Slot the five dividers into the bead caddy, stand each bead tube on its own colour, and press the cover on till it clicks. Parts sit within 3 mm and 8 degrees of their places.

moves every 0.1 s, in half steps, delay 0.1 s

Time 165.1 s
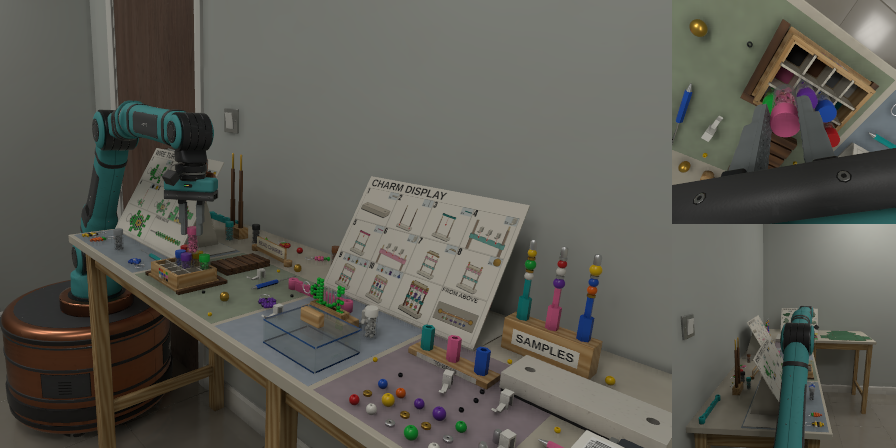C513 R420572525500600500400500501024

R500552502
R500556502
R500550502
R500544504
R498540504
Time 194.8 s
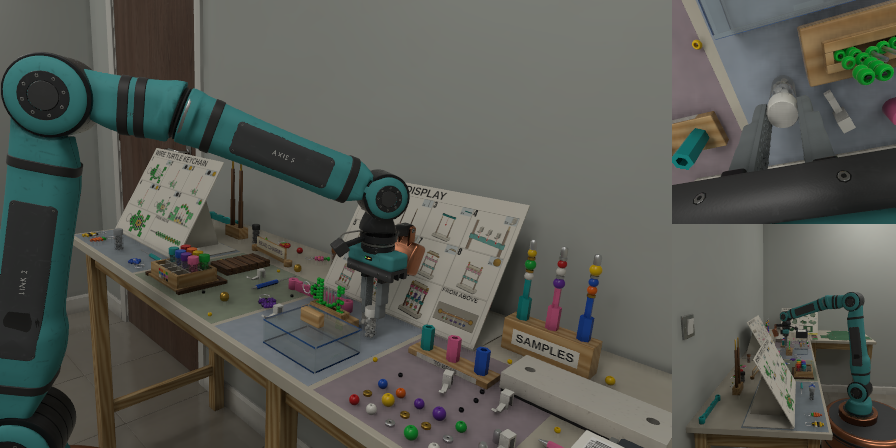C513 R523591469500600500431500573024

R498444500
R496428502
R495416514
R489410531
R473410562502500498500
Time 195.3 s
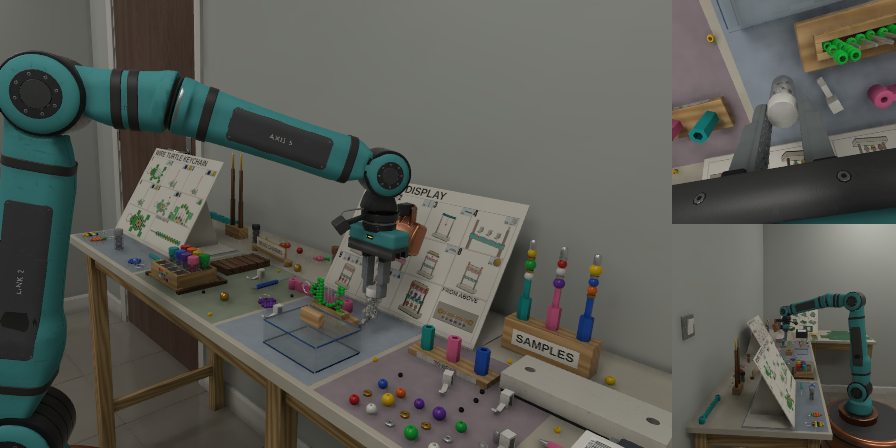C513 R523577470500600500431500573024

R453414586
R423422600
R399436600
R378450594
R366464587
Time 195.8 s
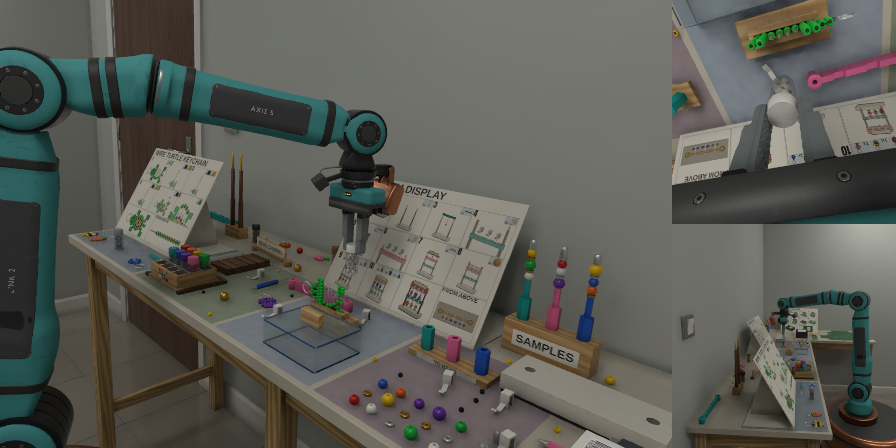C513 R508563489501600500431501573024

R357478580500498502500
R353486574
R350494570
R350498568
R348502566
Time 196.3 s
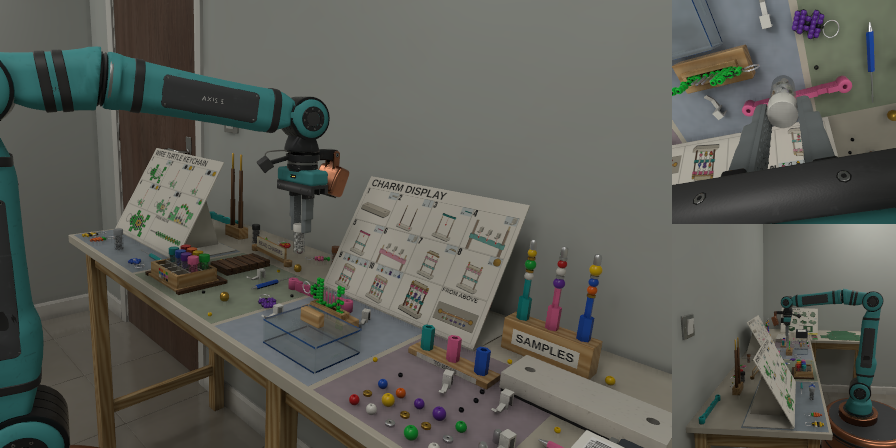C513 R479560505501600500431501572024

R348506564
R348508562
R348510562
R348512562
R348514562
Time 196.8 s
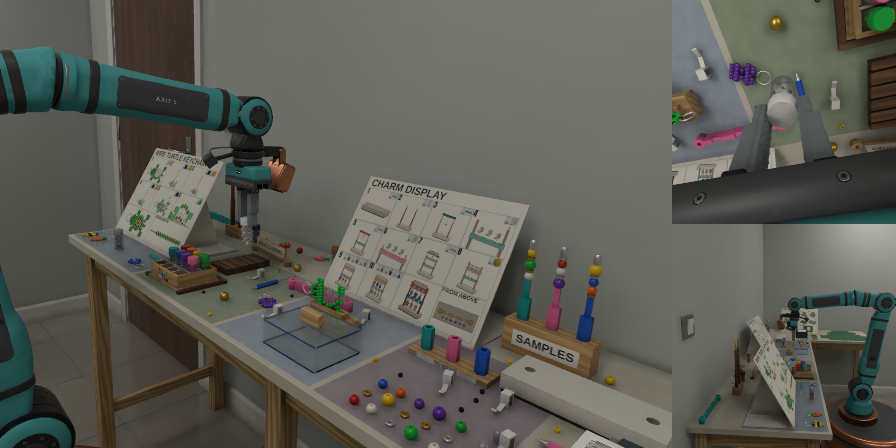C513 R448561518501600500431501572024

R349516560
R348518562
R348522562502498504500
R353526560
R363530557
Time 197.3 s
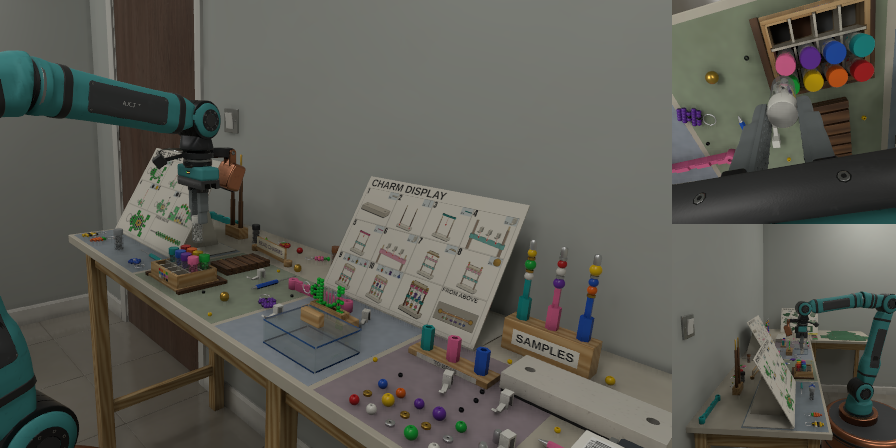C513 R418565531501600500430501572024

R379532550
R409528539
R438520525
R465512513
hold
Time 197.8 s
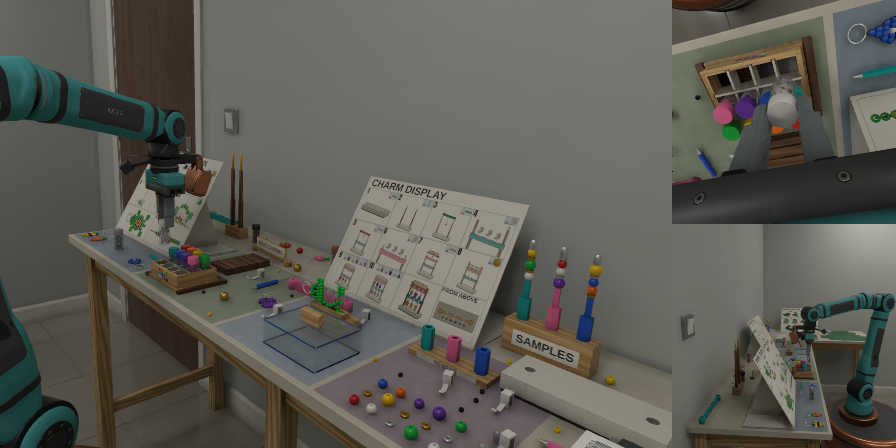C513 R400571538500600500430500572024

R494500501500500500500
hold
hold
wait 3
R500500496
hold
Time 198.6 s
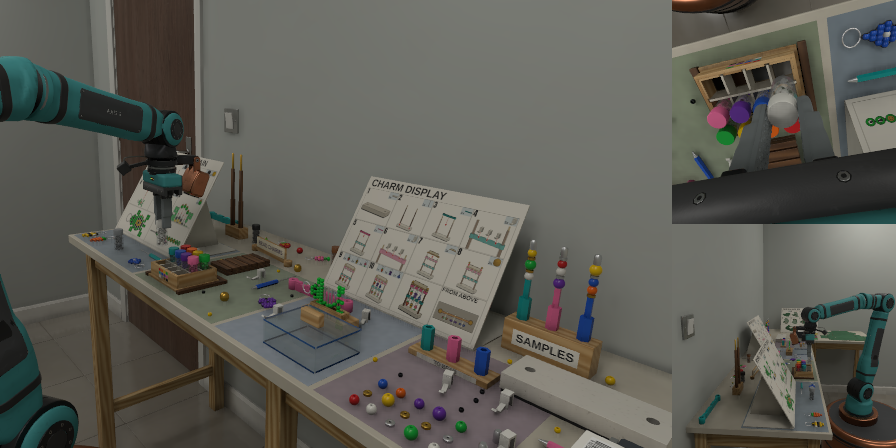C513 R399571539500600500430500572024

hold
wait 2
R500508498
R498520496
R498540496
R498552498
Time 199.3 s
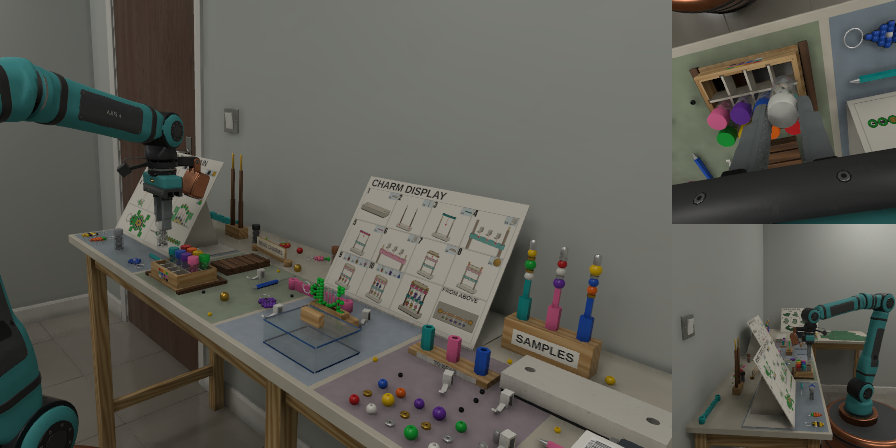C513 R399573538500600500430500572024

R500556498
R500550498
R500544498
R498540498
R498536498
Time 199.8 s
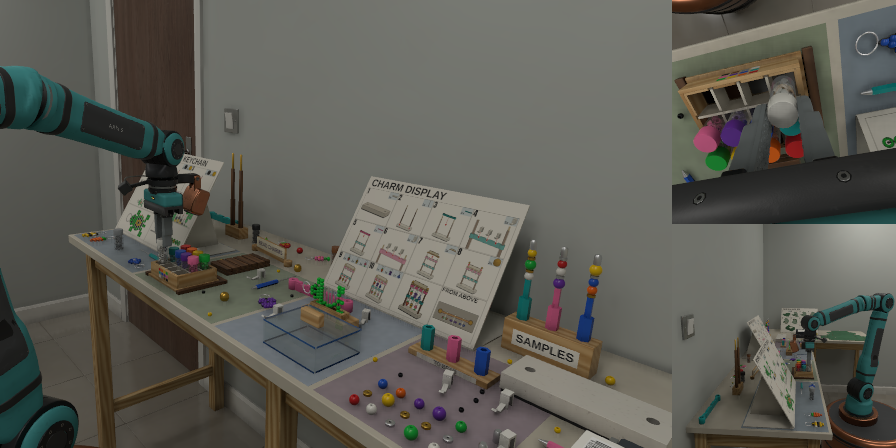C513 R399584538500600500430500572024

R498532498
hold
hold
hold
hold
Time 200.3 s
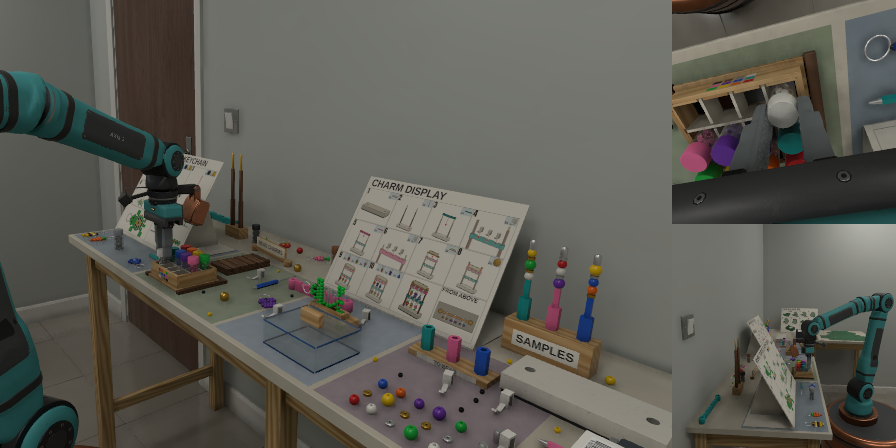C513 R399589538500600500430500572024

R500500498500500500510
R500500498500500500507
hold
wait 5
R498482498
R498466500500498500500
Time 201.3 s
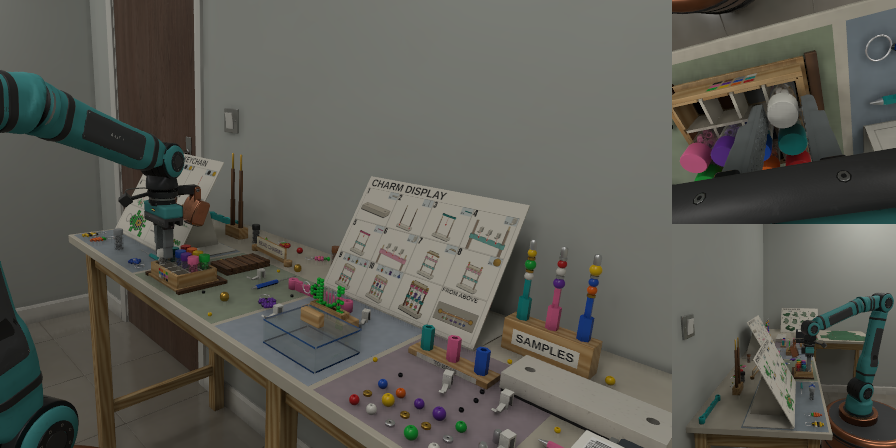C513 R399589538500600500430500572031

R492440505500496500500
R483426515500492500500
R459424537500482500500
R435438563500470500500
R406462589500456500500
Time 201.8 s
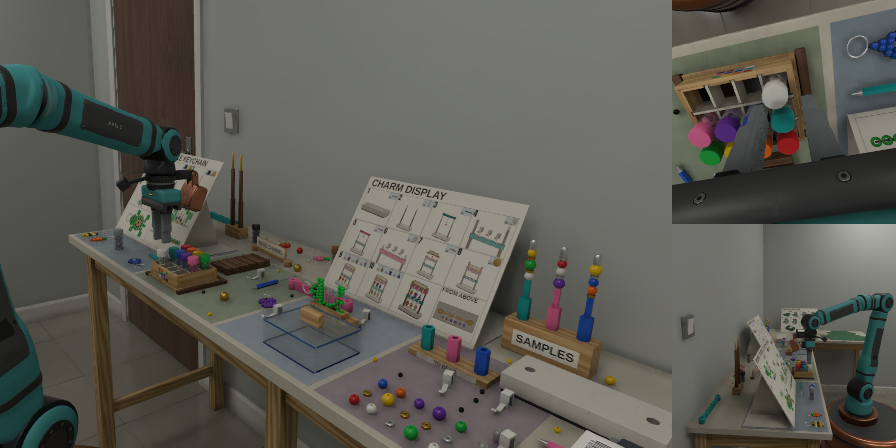C513 R396577541500600500426500567031

R391484605500448500513
R380502612500444502500
R378514616500442502500
R376522616500442502500
R378526616502442502500
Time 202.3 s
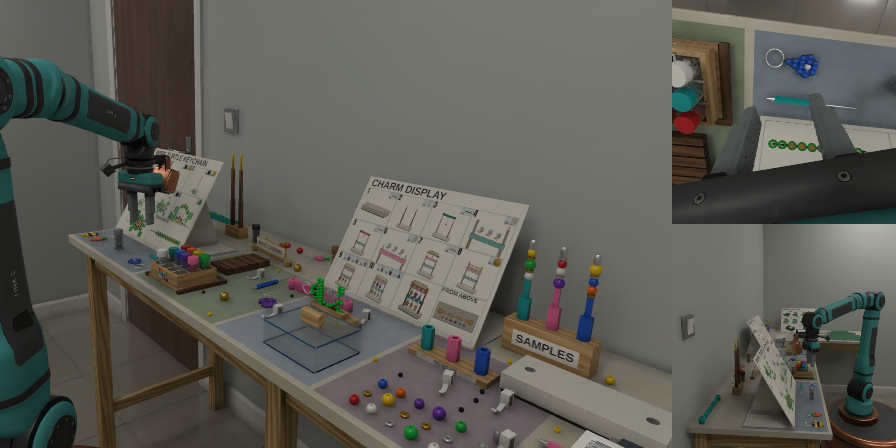C513 R374575563501600499407501536044

R385528609502446502500
R398528598502452502500
R421522576502464502500
R446516552502474502500
R470508528
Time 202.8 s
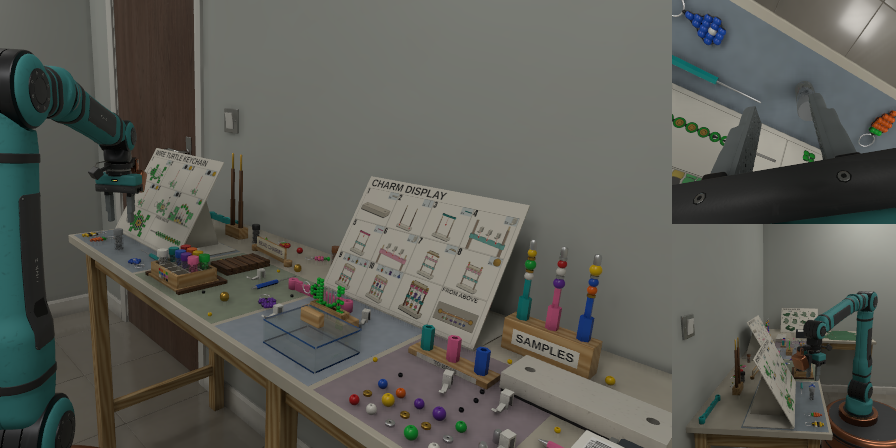C513 R352581584501600499400501502044

hold
hold
hold
R500498498500500500500
hold
R500504496
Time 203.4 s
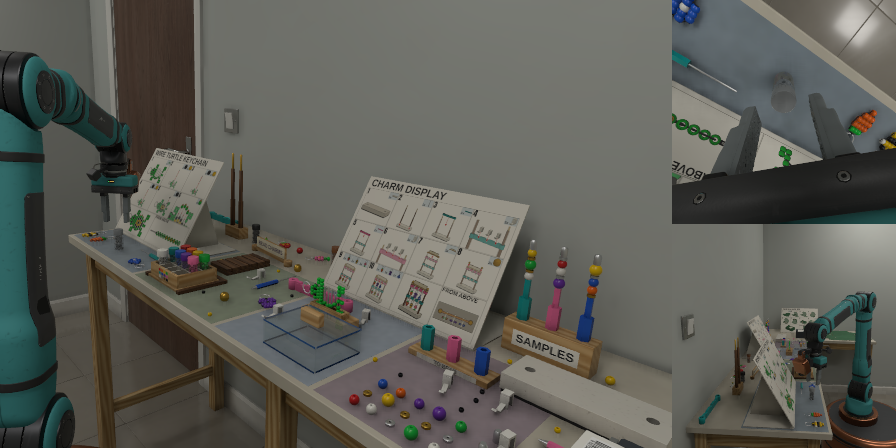C513 R350582586500600500400500498044

R500512496
R502526496
R500538496
R500544498
R500540496
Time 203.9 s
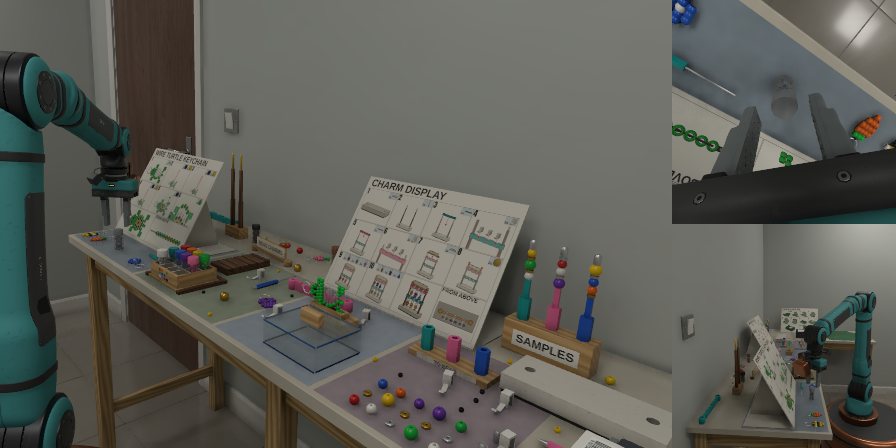C513 R350586586500600500400500498044

R500526498
R500512498
hold
hold
R500498496500500500460
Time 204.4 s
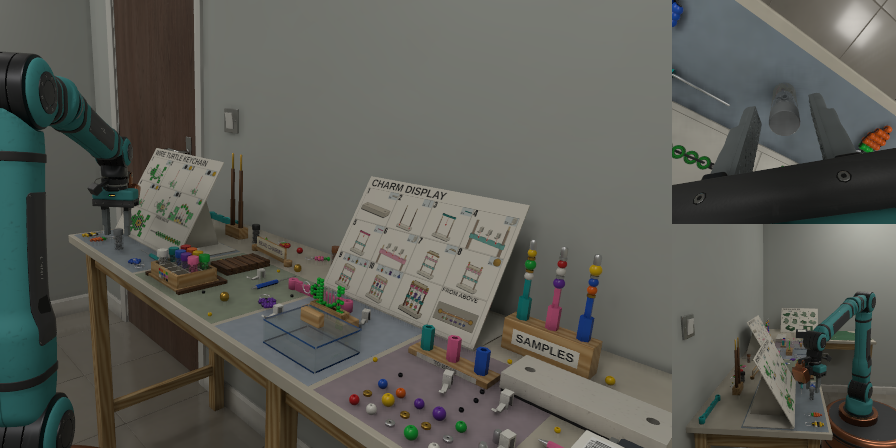C513 R350591586500600500400500498044

R500498498500500500460
R500498498500500500464
hold
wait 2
R500484498
R500470498
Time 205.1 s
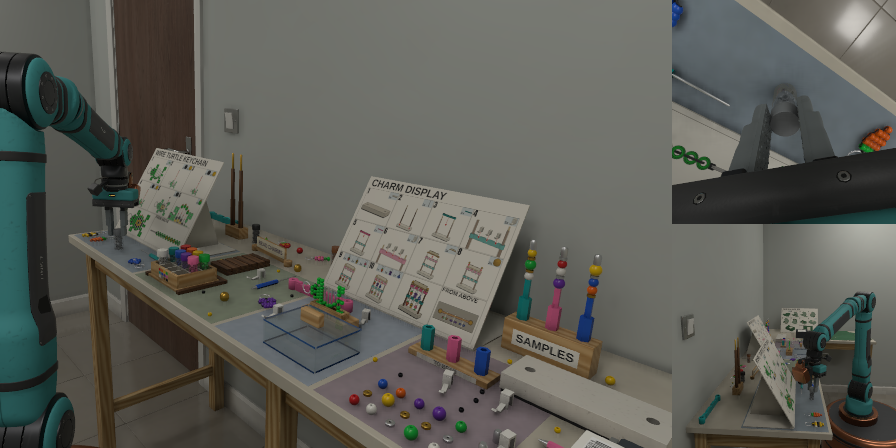C513 R350591586500600500400500498024

R500446496
R500428496
R507418491
R518416479
R542422455
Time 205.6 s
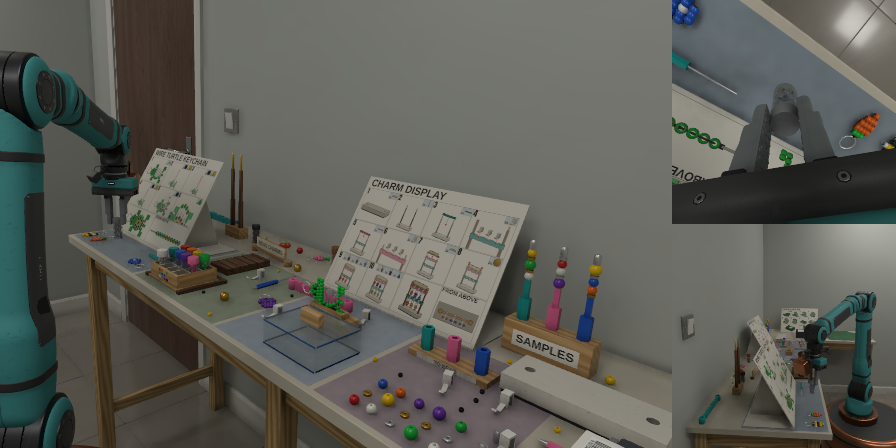C513 R350580586500600500400500498024

R566432431
R588444407
R601458394500502500500
R606470386
R608480385500502498500
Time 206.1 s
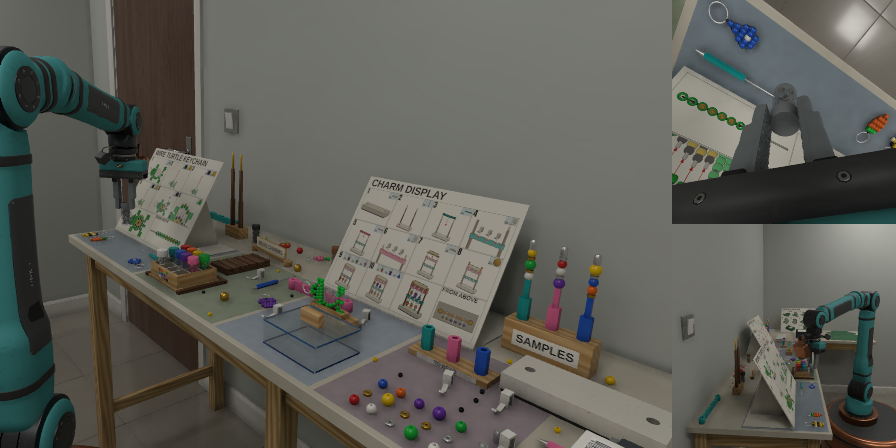C513 R365568571499600500400499498024

R610488383500502498500
R610496383
R612504383498502498500
R610510387498502498500
R599518396
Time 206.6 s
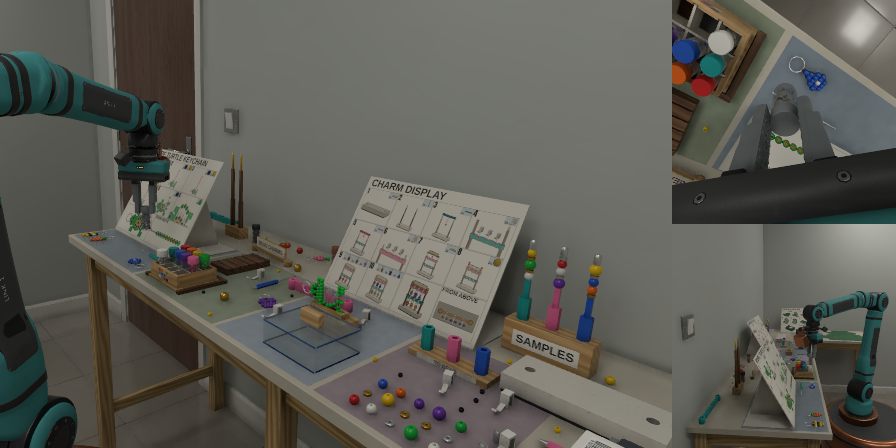C513 R388566547499600500400499500024

R586522409
R564522429
R546518452
R524510474
hold
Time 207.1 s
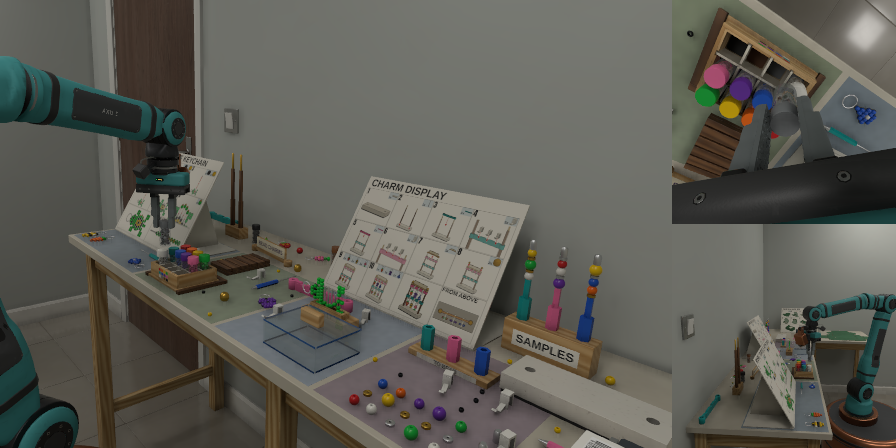C513 R403570532499600500400499500024

hold
hold
R500510498500502500500
R500522498
R500540498
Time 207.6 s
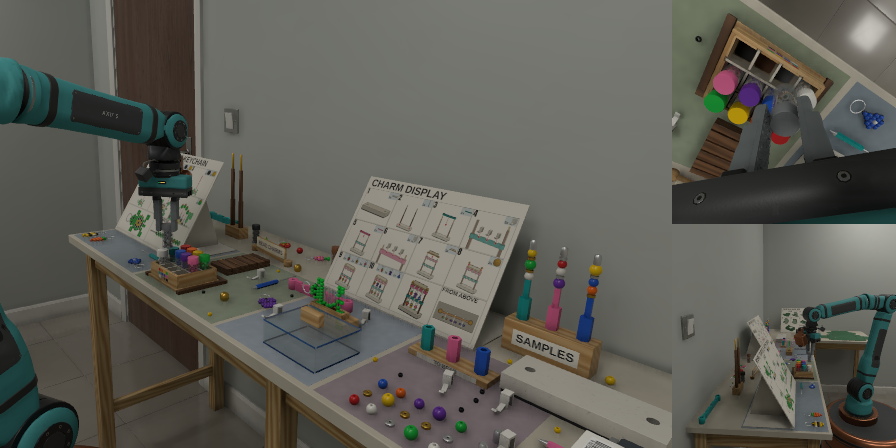C513 R404572531500600500400500501024

R500552498
R498556498
R498552498
R498544498
R498542498
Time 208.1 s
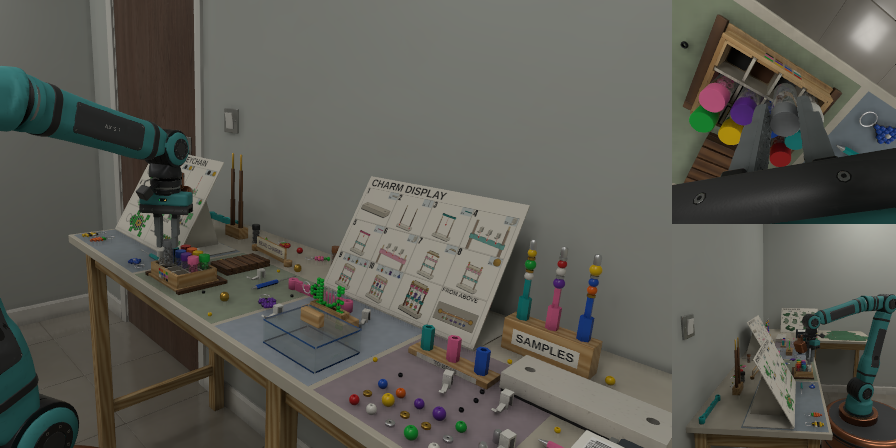C513 R404583531500600499400500501024

R500536500
R500532500
hold
R498508498
hold
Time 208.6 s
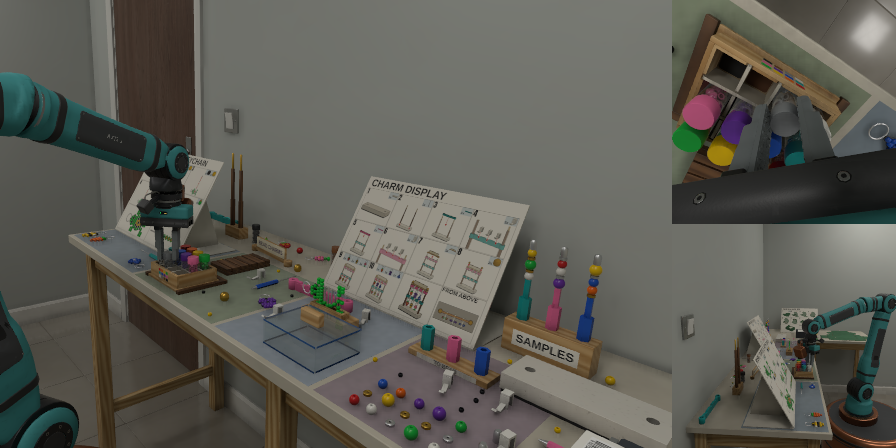C513 R404589531500600500400500501024

hold
hold
hold
R500498498500500500510
R500498498500500500507
hold
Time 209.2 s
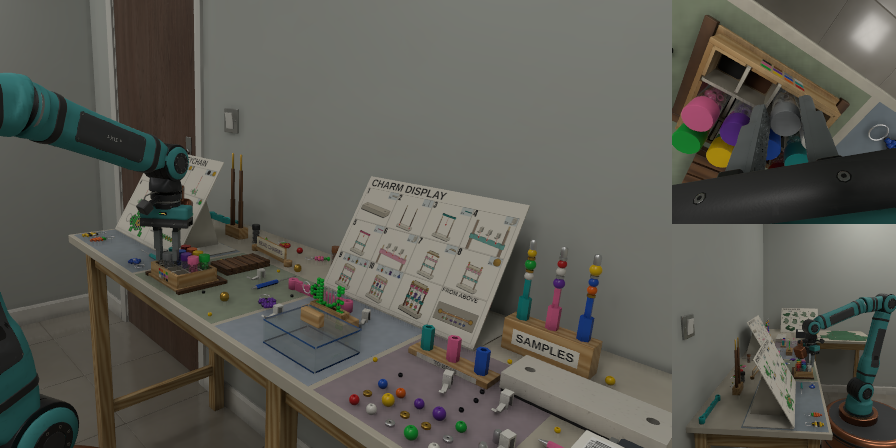C513 R404589531500600500400500501034

hold
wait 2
R498486500
R500470500
R506446502502502500500
R517432507504504498500
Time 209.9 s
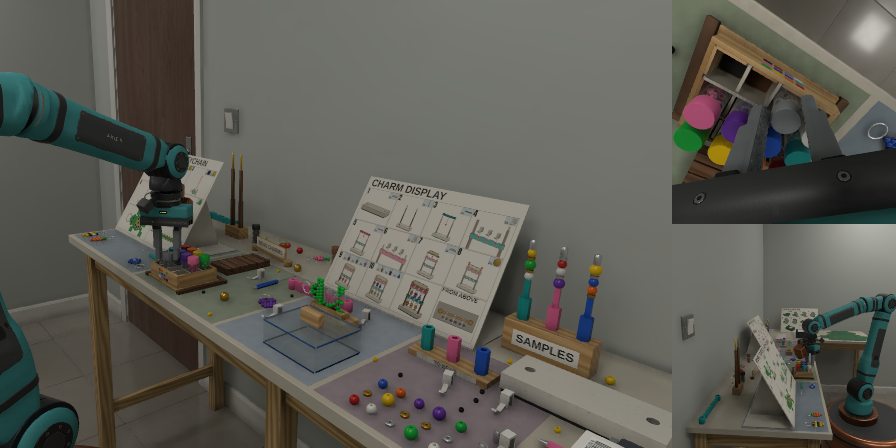C513 R404587531500600499400500501031

R549432518506512499500
R582442533510520499500
R615462546514528499500
R636476553516532497513
R648490558516534495500
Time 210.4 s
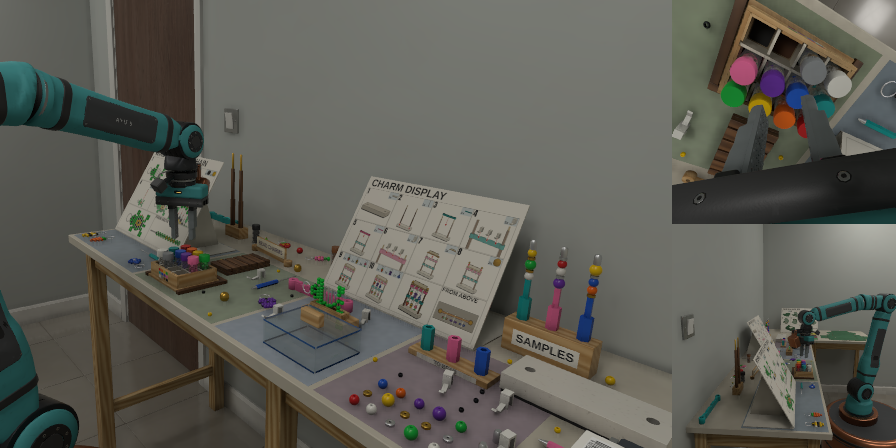C513 R418575537500600506401499513031

R654498559516534495500
R656506559515536493500
R656510559515536493500
R656512559515536491500
R656514559515536491500
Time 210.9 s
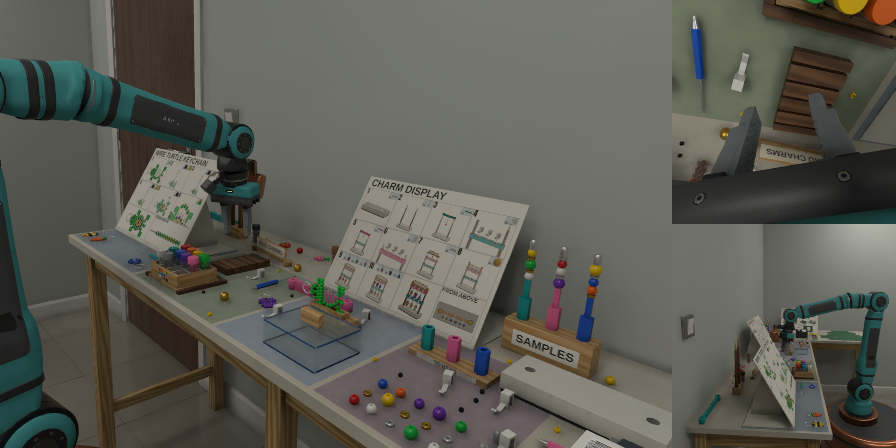C513 R449576549506599516407499537044

R656514559515536491500
R656514559513536491500
R656514559513536491500
R654516557511536489500
R644516554511532489500
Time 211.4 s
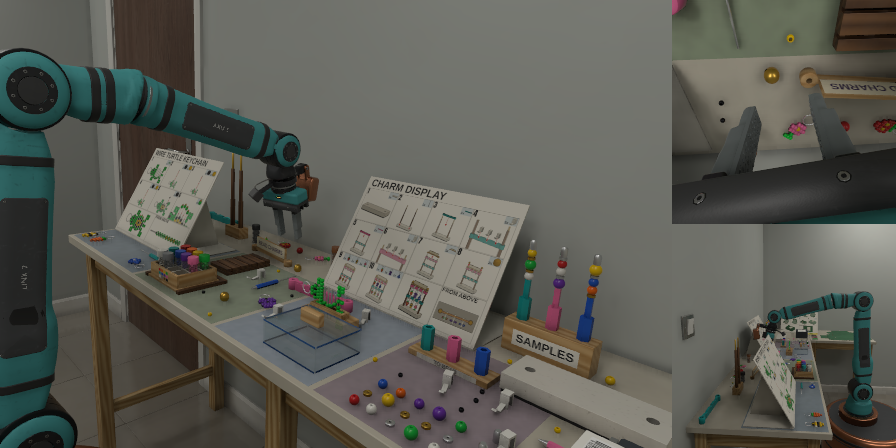C513 R481579561515596522419499559044

R629514547509530489500
R597510538507522493500
R568506526504516494500
R537502515
hold
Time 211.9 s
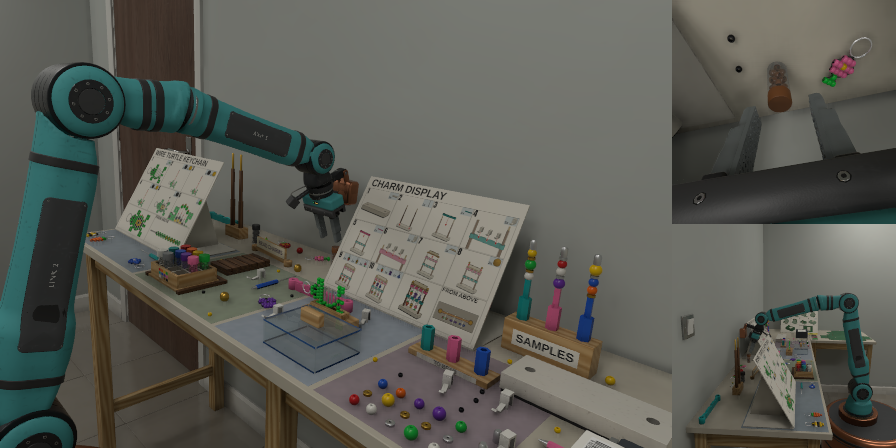C513 R502581569523595523430500572044

hold
hold
hold
hold
R498508498
R498520496
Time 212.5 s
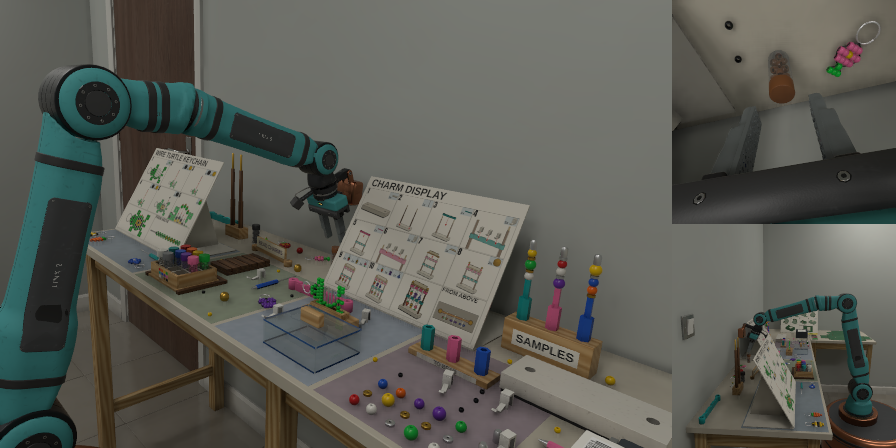C513 R504582570525594523431500573044

R498536496
R500544498
R498542500
R498534500
R498518500
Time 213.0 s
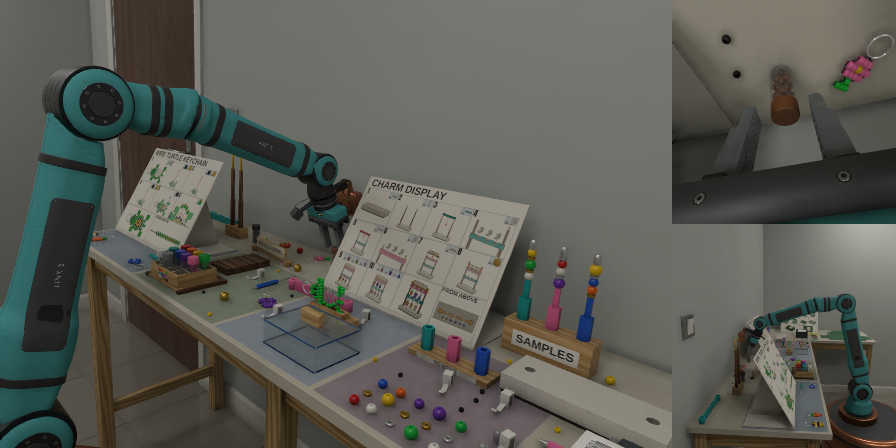C513 R504590570525594523431500573044

hold
hold
R498498498500500500460
R498498498500500500460
R498498498500500500462
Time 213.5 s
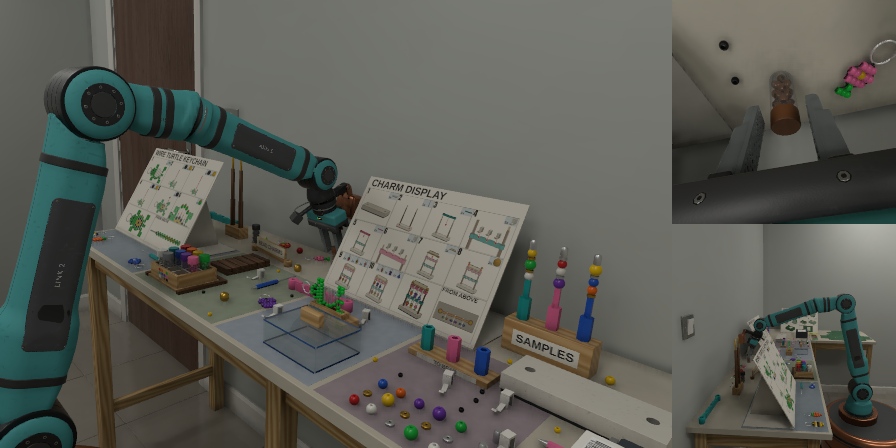C513 R504591570525594523431500573025

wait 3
R500486498
R500470498
R500446498
R496430498
R488420495500498498500
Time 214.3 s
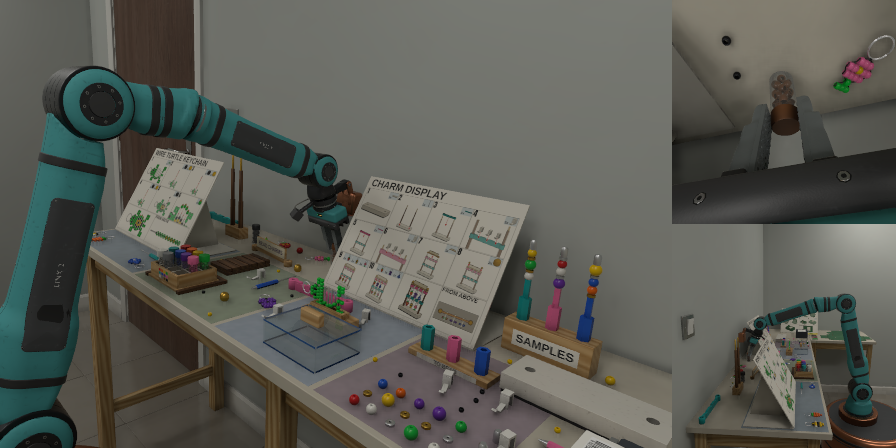C513 R504586570524594523431500573024

R473420488500494498500
R442426473500488498500
R411438457502480500500
R380450442500472500500
R367460435500468502500
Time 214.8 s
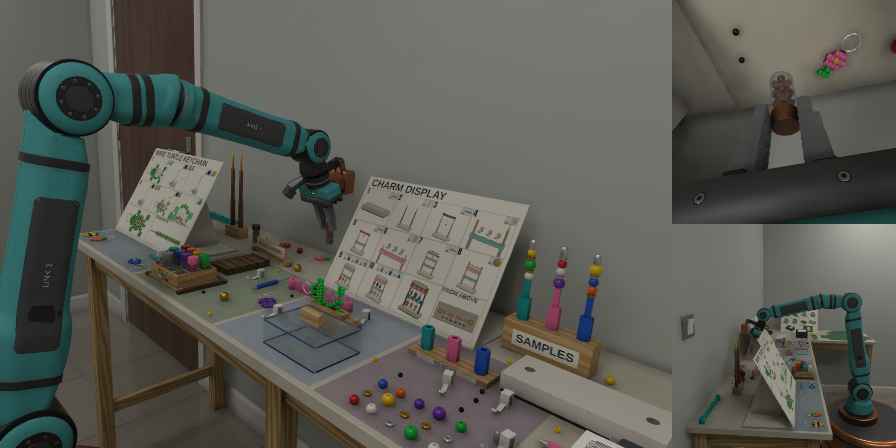C513 R495572565524594526426500567024

R359470432500466502500
R355476432500466502500
R353482432500464502500
R353484432500464502500
R355488432500464502500
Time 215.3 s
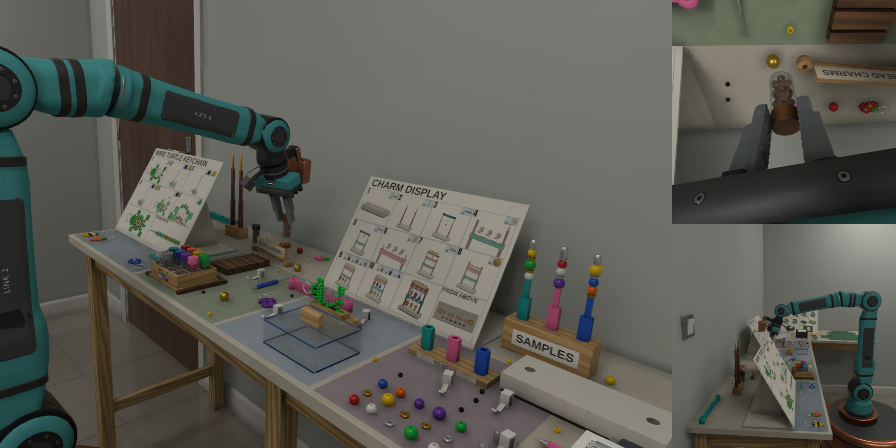C513 R466566552517594530412500548024

R353490432500464502500
R353494430500464502500
R351498429500464502500
R353506430500464502500
R355512432500464502500
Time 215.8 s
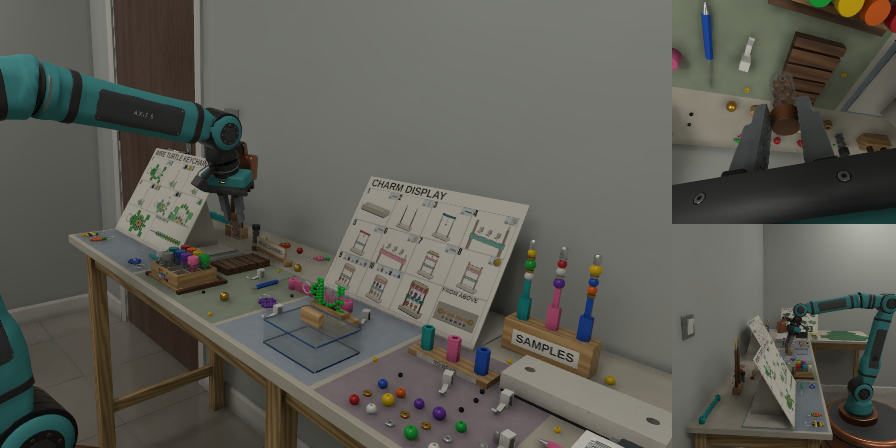C513 R436565538509594534403500524024

R367522437500468502500
R382526444500472502500
R411526459500478500500
R440520473500484500500
R467512485
